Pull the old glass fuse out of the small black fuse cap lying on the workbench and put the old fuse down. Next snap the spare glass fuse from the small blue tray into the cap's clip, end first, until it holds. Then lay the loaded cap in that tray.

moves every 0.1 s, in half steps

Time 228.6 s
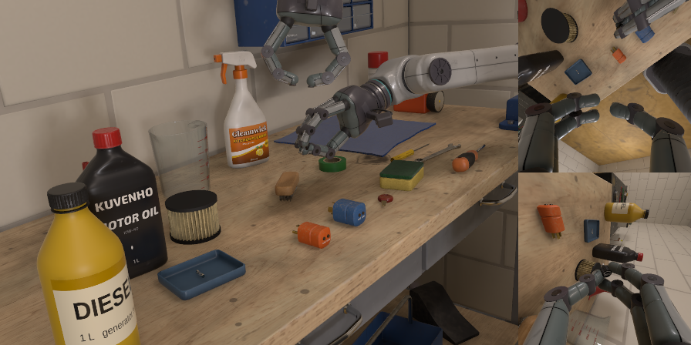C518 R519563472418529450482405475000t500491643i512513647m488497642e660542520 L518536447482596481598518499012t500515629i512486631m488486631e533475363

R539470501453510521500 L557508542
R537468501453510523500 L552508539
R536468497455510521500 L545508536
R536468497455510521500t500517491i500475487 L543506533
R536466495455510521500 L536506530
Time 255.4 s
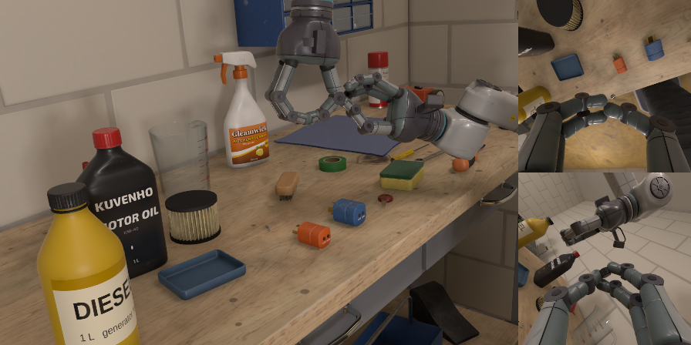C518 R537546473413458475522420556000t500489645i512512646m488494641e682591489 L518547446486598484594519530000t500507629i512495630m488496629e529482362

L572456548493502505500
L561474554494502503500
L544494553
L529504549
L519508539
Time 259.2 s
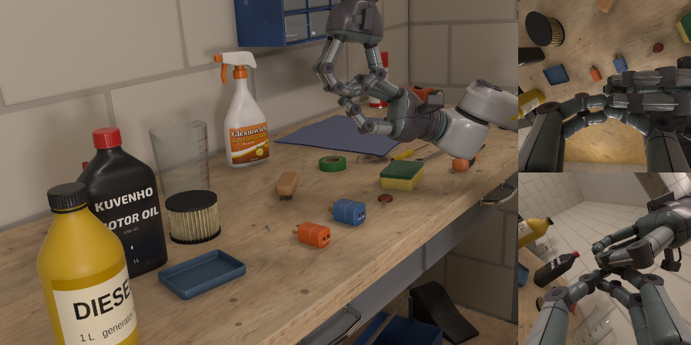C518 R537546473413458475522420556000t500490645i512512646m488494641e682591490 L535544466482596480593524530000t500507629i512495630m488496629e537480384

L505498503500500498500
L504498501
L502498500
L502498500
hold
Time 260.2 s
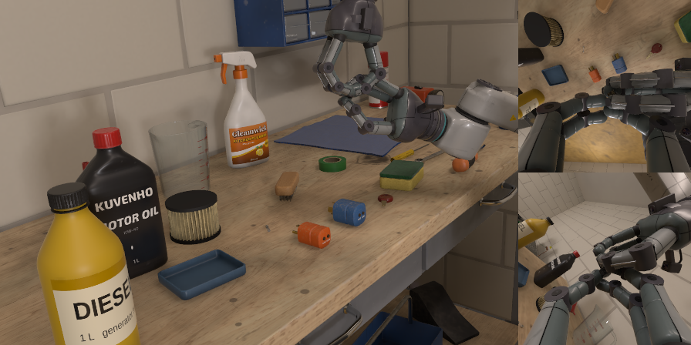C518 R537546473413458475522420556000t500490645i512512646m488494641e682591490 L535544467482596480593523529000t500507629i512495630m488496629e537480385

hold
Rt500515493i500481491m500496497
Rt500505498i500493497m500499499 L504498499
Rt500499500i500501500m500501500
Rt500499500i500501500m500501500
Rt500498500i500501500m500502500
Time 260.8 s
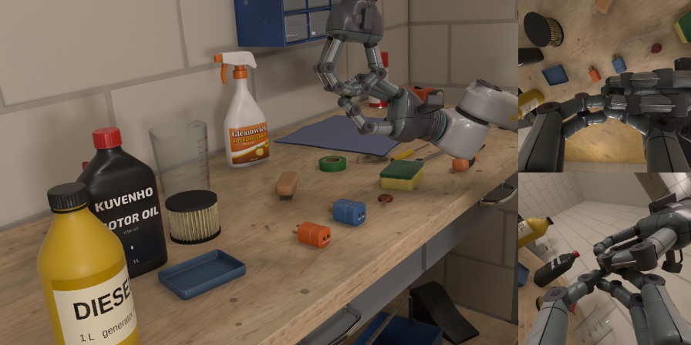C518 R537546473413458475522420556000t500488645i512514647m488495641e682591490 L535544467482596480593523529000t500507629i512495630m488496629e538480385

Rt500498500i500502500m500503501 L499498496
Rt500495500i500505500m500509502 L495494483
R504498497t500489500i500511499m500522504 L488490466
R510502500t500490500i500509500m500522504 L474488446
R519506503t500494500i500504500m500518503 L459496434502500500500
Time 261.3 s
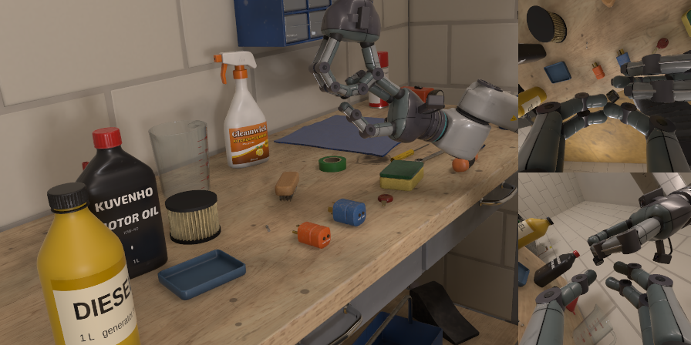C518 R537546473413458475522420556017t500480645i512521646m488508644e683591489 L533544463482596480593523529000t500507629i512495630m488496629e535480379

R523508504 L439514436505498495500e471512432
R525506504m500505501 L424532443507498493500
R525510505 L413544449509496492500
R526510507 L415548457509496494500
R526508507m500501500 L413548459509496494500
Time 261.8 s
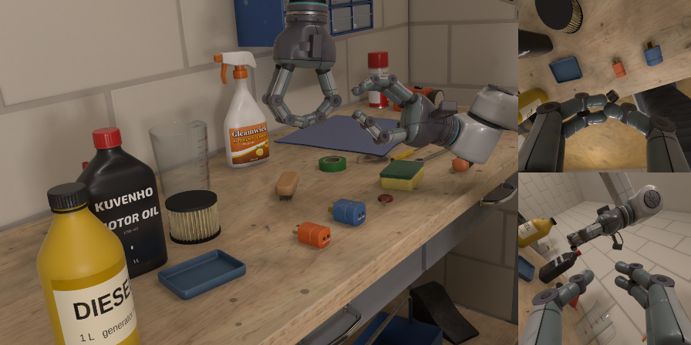C518 R543549475413459475522420556029t500476645i512523647m488522646e689594485 L515551448487598486593517533000t500507629i512495630m488496629e527486361

R525506505 L415548457509498492500
R517502503 L417546458509498492500e486534466
L413548457509498494500
L415548459509498494500
L417550458509496494500
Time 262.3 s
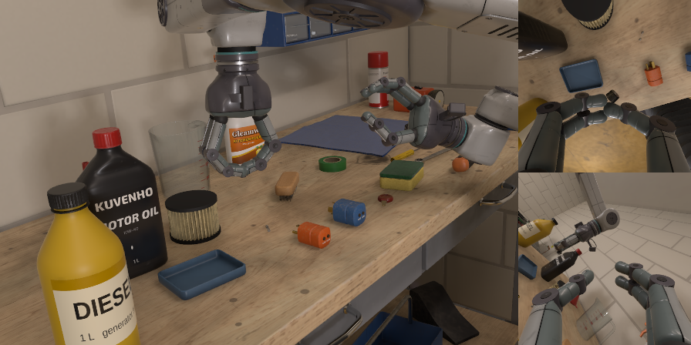C518 R546551476413458475522420556029t500476645i512523647m488523646e692595484 L490565436495600494593507536000t500507629i512495630m488496629e523496351

L424552461509496494500
L435552469509498494500t500498499i500503498
L455558476
L475560486
L493554495
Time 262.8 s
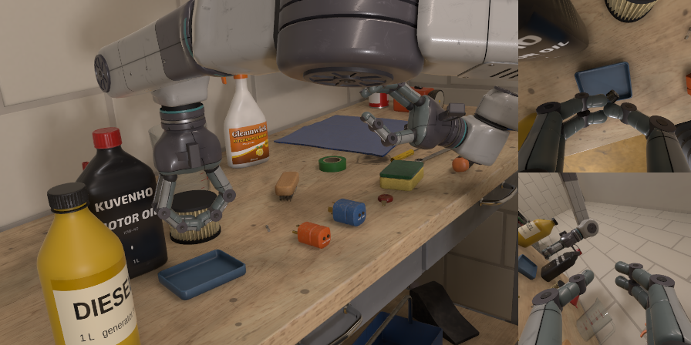C518 R546551476413458475522420556029t500476645i512523647m488523646e692595484 L474581429500600499593501538000t500507629i512495630m488496629e521505349

L502542500502500500500
L504520501
hold
hold
hold
L502496500
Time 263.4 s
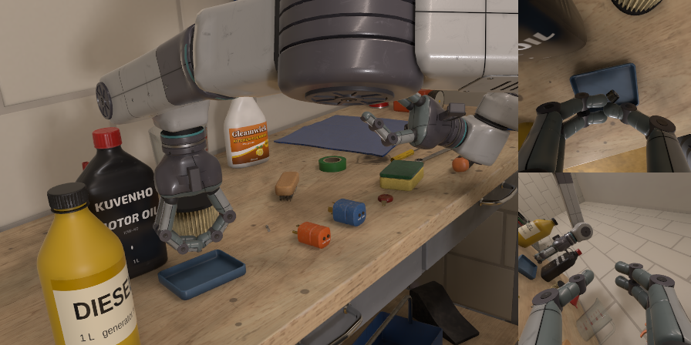C518 R546551476413458475522420556029t500476645i512523647m488523646e692595484 L474587429500600500593500538000t500507629i512495630m488496629e521508349

hold
R504498501
R505498503
hold
hold
hold
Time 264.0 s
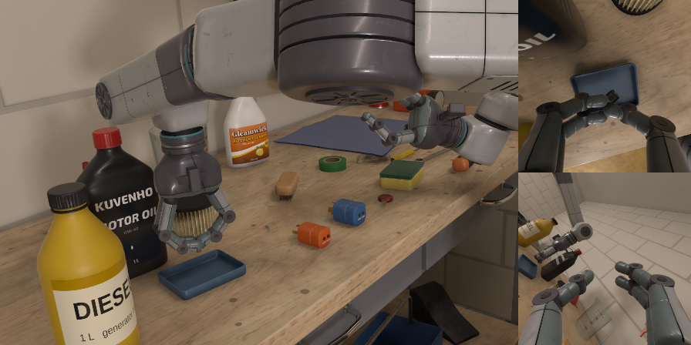C518 R547551476413458475522420556029t500476645i512523647m488523646e692595483 L474587429500600500593500538000t500507629i512495630m488496629e521508349

L506514501e500502510
L509534502
L508542501
L506538499
L504530499
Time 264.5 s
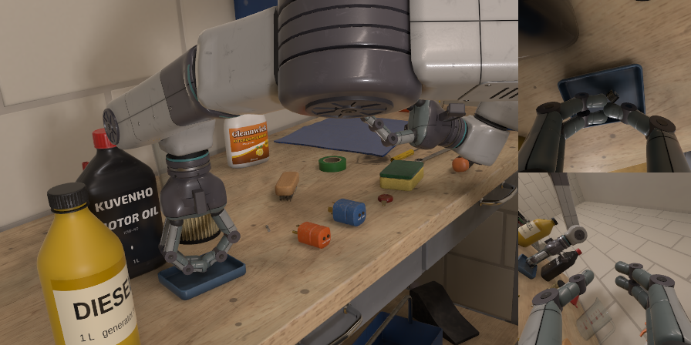C518 R546551476413458475522420556029t500476645i512523647m488523646e692595483 L475596429500600500593500538000t500507629i512495630m488496629e521511350

L504520501
hold
hold
L502496500
hold
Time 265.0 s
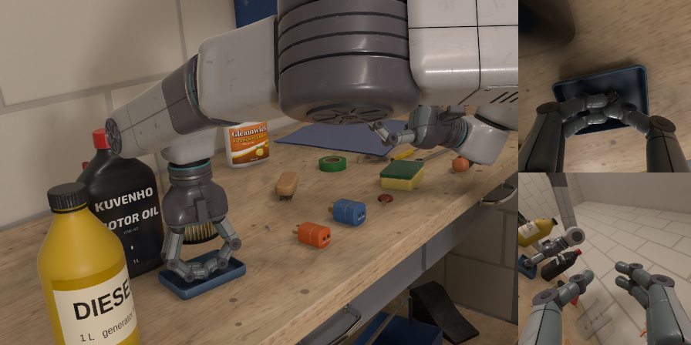C518 R547551476413458475522420556029t500476645i512523647m488523646e692595483 L475599429500600500593500538000t500507629i512495630m488496629e521512351

hold
Lt500499500i500501500
Lt500501500i500499500m500499500
Lt500502500i500498500m500498500
Lt500503500i500498500m500497500
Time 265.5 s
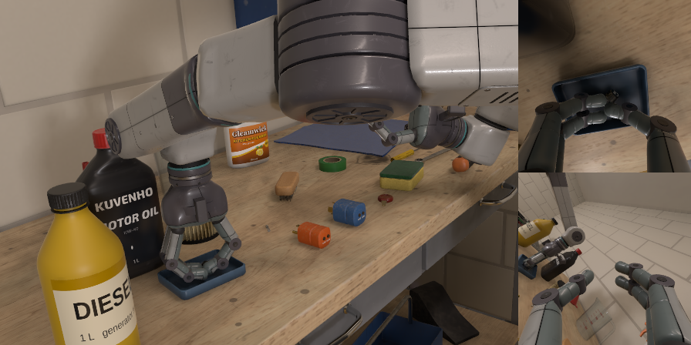C518 R547551476413458475522420556029t500476645i512523647m488523646e692595483 L475599429500600500593500538000t500508629i512494631m488496629e521512351

Lt500503500i500497500m500497500
Lt500506500i500493500m500493500
Lm500493501
Li500495500m500494501
hold
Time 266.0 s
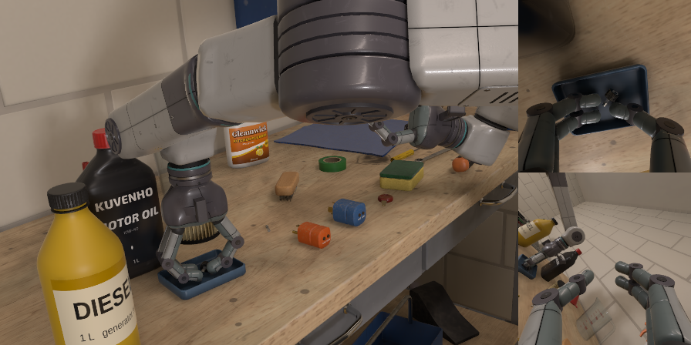C518 R547551476413458475522420556029t500476645i512523647m488523646e692595483 L475599429500600500593500538011t500515629i512487631m488487630e521512351

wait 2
L504494499
L504480499
L502460500
L502436500
L504420499
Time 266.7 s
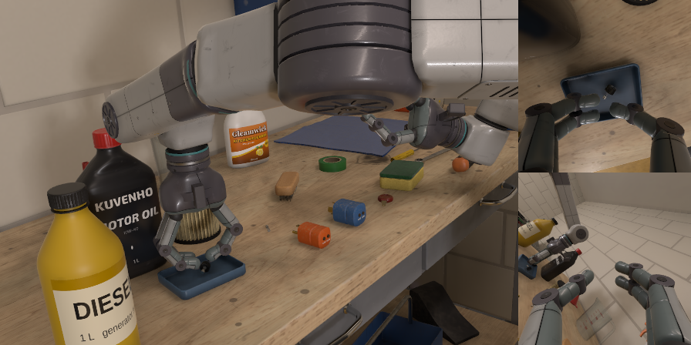C518 R546551476413458475522420556029t500476645i512523647m488523646e692595483 L475594429500600500593500538012t500515629i512486631m488487630e521509349

L504410499
L504406501e505462503
L504414501
L504428501
L502458500
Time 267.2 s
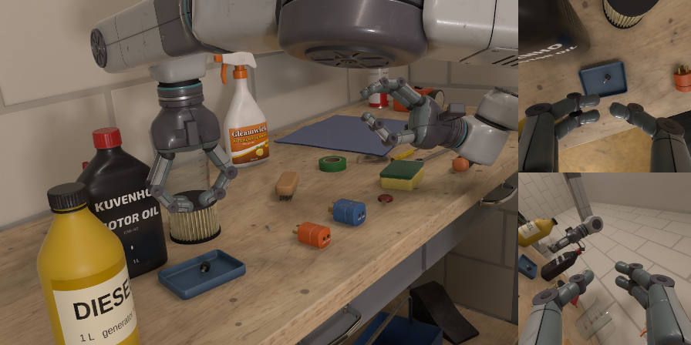C518 R547551476413458475522420556029t500476645i512523647m488523646e692595484 L475570429500600500593500538012t500515629i512486631m488487630e522501347

hold
hold
L504498499
hold
hold
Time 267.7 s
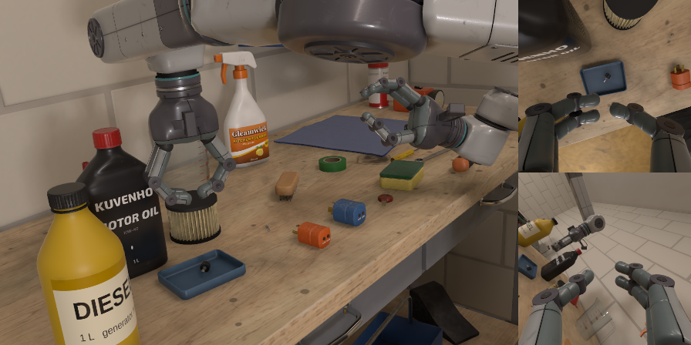C518 R546551476413458475522420556029t500476645i512523647m488523646e692595484 L475569429500600500593500538012t500515629i512486631m488487630e522500348

hold
hold
hold
hold
hold
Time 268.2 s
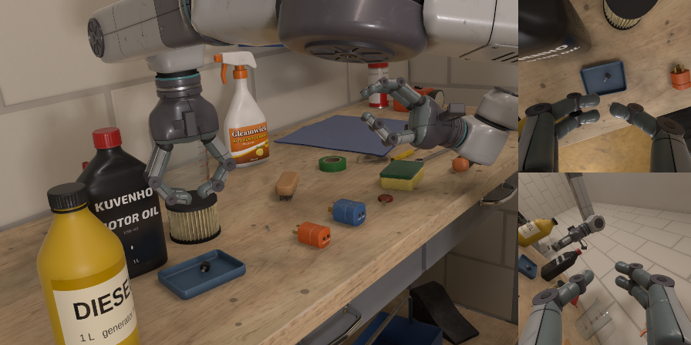C518 R547551476413458475522420556029t500476645i512523647m488523646e692595484 L475569429500600500593500538012t500515629i512486631m488487630e522500347

done
